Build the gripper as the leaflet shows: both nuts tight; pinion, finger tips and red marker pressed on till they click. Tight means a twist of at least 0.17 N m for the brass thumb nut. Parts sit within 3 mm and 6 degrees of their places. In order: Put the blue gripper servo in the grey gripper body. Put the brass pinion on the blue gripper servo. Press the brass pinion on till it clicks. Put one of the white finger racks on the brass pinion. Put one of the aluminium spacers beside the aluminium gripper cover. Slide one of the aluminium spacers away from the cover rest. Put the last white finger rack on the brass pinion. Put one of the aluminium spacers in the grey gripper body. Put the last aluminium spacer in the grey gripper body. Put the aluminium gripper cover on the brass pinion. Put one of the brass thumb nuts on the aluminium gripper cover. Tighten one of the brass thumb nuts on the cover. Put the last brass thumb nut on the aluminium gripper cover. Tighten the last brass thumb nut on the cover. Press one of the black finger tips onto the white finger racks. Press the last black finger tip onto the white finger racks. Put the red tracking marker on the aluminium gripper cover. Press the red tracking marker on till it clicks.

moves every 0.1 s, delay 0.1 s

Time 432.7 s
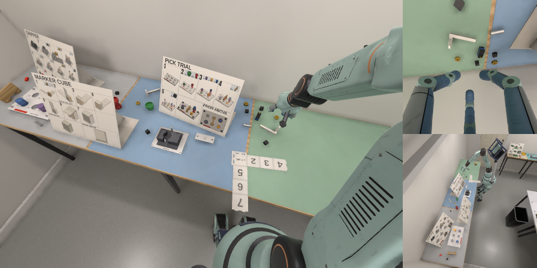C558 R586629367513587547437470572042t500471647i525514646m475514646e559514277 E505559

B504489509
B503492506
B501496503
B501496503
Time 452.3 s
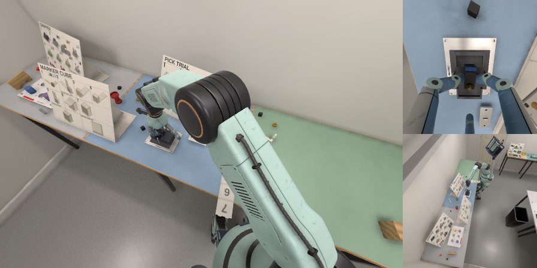C558 R448657355494600503578504562072t500482646i514510646m416548639e502549298 E505559

hold
hold
R499499500498498496500
R497499500496496492500
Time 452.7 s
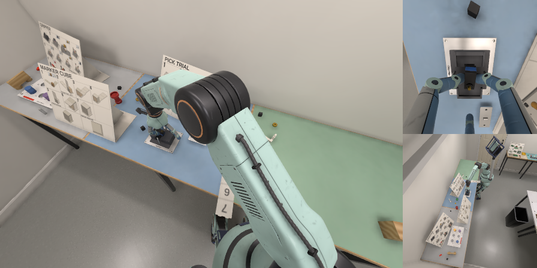C558 R448657355493600503578504562072t500482646i514510646m416548639e502549298 E505559

R496500501496495491500
R497500501496496491500
hold
R499500500499499498500
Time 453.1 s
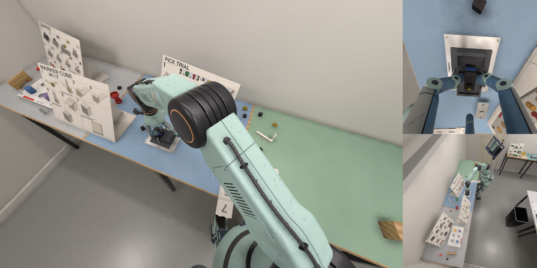C558 R447656355506600497575498567072t500482646i514510646m416548639e497557299 E505559

hold
R500500500
hold
hold
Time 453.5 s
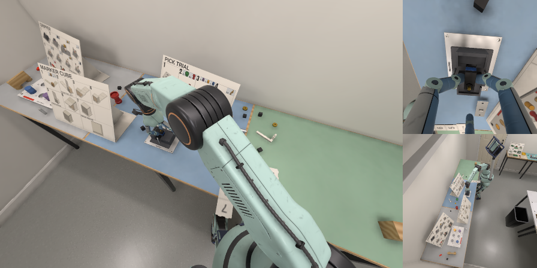C558 R447656355508600496574497567072t500482646i514510646m416548639e496558300 E505559

R499500501500499500500
R498500501499498500500
R499501501
R500502501
R500503500
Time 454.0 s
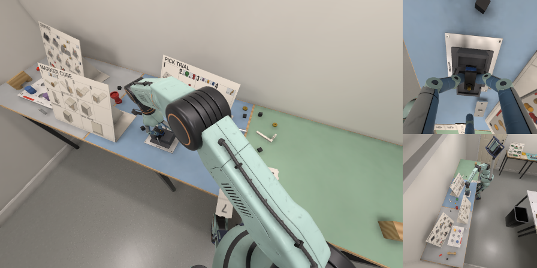C558 R446656355508600495573498569072t500482646i514510646m416548639e496559300 E505559

R500503500
R500502500
R500501500
hold
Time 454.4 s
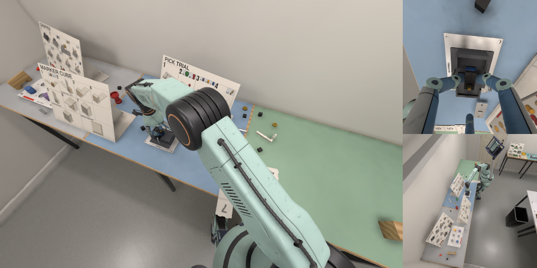C558 R446658355508600495573498569072t500482646i514510646m416548639e496560300 E505559

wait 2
R500502500
R500504500
R500505500500500501500
R500506500501500502500
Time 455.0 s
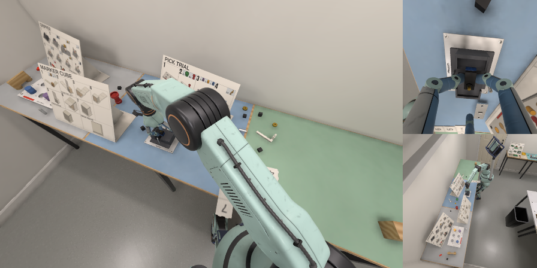C558 R446659355508600495573498569072t500482646i514510646m416548639e495560300 E505559

R501507500501500504500
R501507500502500506500
R501507500503500507500
R501506499503500507500t500501501i503497502
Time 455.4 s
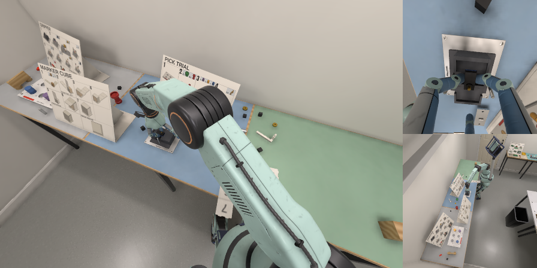C558 R446662355502600497573501569071t500482646i513511646m416548639e497559301 E505559

R501507499502500506500i506495502
R501508500502500505500t500502501i508493502
R500508500501500504500t500504500i508490502
Rt500506498i508490501
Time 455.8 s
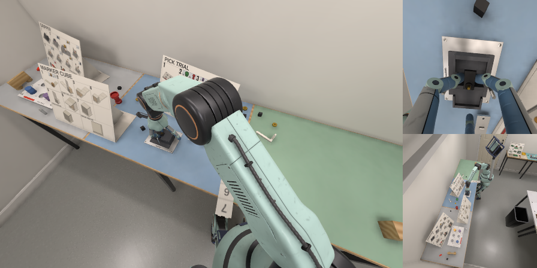C558 R447663355493600502573504569073t500481648i514510647m416548639e500553300 E505559

R498507500t500508496i508489500
hold
hold
hold
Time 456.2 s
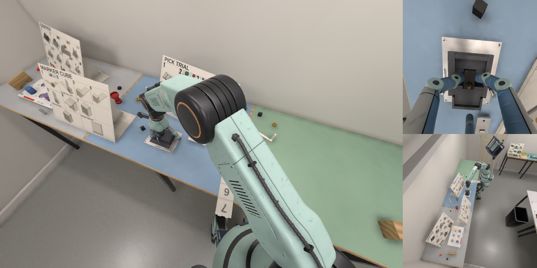C558 R447663356490599504573505568073t500481648i515509648m416548639e500552300 E505559

R498504500
R499502499
R499501500
hold
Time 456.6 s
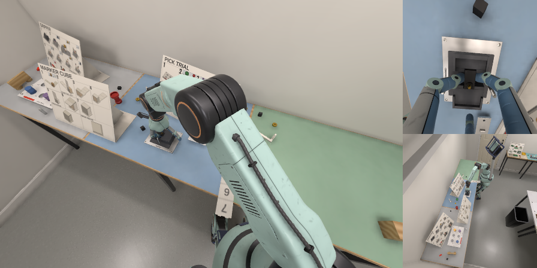C558 R447663355490599503573505568073t500482647i516509648m416548639e501552300 E505559

Rt500501499i498499498
Rt500502499i496499497
Rt500493499i502502498
Rt500487499i507502500
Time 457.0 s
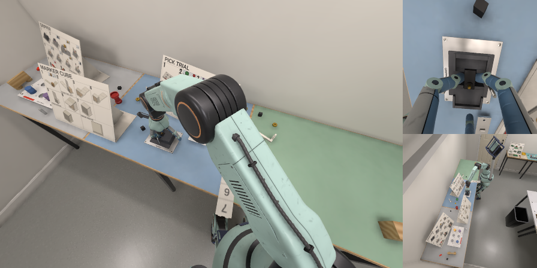C558 R447663355491600503573505568073t500481647i515510647m416548639e501552300 E505559

Rt500488498i513502502
Rt500494500i517502504
Rt500502501i517500504
Rt500505502i515498504
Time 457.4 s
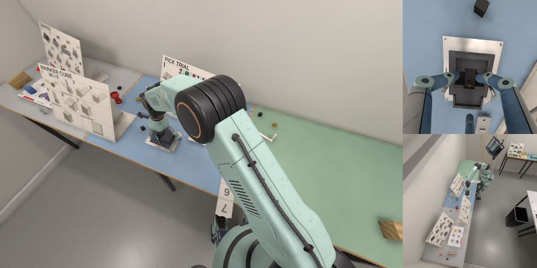C558 R447663355491600502573505569083t500469646i518512646m416548639e501552300 E505559

Ri514497503
Ri513496503
Rt500501500
hold
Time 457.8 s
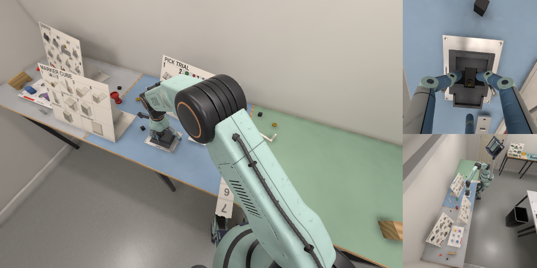C558 R447663355491600502573505568081t500474648i520510648m416548639e501552300 E505559

hold
R499501501500504500500
R501500501500508500500i513498502
R501499501499506499500i511500502
Ri508504501
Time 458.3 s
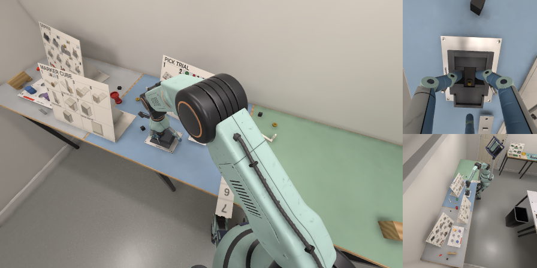C558 R448663355491600503577505564081t500474647i522508649m416548639e501551300 E505559

R499500501500500500500i503506500
Ri498508499
Ri494506498
Ri493501498
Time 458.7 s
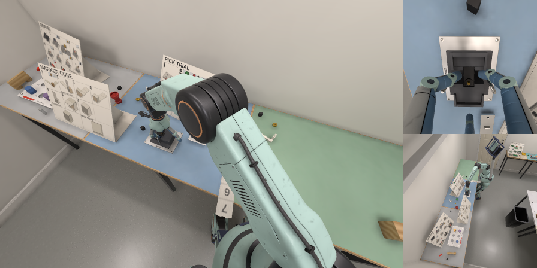C558 R448662355491600503578505562085t500474647i525514649m416548639e501551300 E505559

Ri497497499
Rt500501499i500496499
R500499500i502497499
R500494500
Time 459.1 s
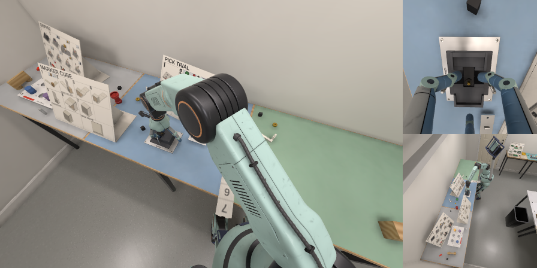C558 R448662355491600503578505562081t500474647i520514647m416548639e501551300 E505559

R500488500
R500486500
R500488500
R500493500
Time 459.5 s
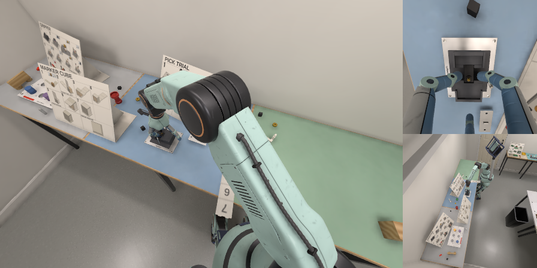C558 R448658355491600503578505562081t500475647i521512647m416548639e502549299 E505559

hold
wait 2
Rt500492503i507504503m502499501
Rt500476505i522513505m506497504
Rt500461504i534519504m510495506
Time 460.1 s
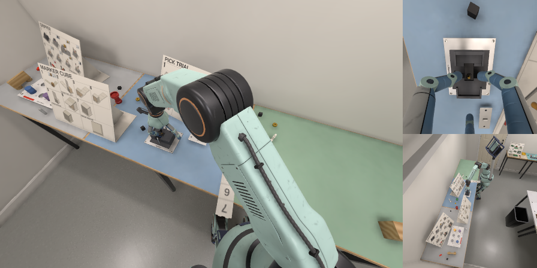C558 R448656355491600503578505562083t500473647i523513647m417548639e503548298 E505559

Rt500458499i534520500m511494507
Rt500470496i525515496
Rt500482495i519511494
hold
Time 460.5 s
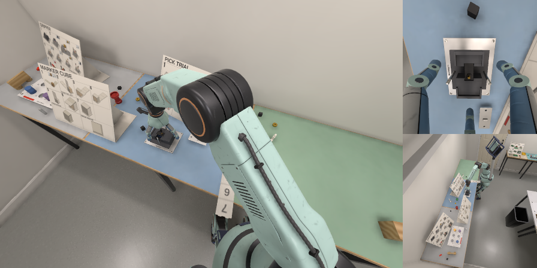C558 R448656355491600503578505562134t500427650i560534651m427542646e503548298 E505559

Rt500495499i507504498m501500500
hold
R500498500t500505500i494497500m505497499
R502487502t500512500i489494500m510494500
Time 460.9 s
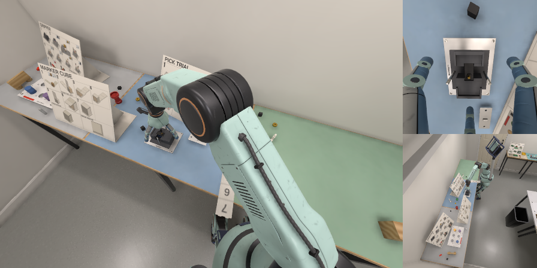C558 R448656355491600503578505562142t500418647i571541647m429541647e503548298 E505559

R505474504501500500500i490494500m509494500
R515462509503500502500t500509499i491495499m509494499
R524455514505500504500t500506500i491494500m509495500
R531453518507500505500t500506500i490494500m510495500
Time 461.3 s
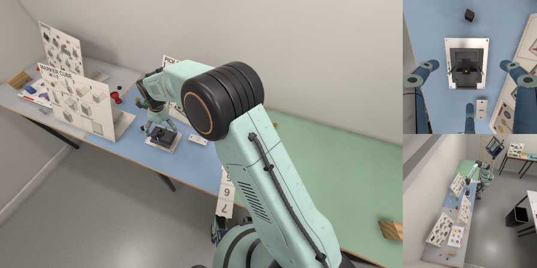C558 R451646357490599505578505562121t500430647i559534647m441534647e507542296 E505559

R534453520509499504500t500506500i490494500m510494500
R536454521508499503500t500507500i490494500m510494500
R538456522507499502500t500508500i490494500m510494500
R540457524505499500500t500508500i490494498m510494499
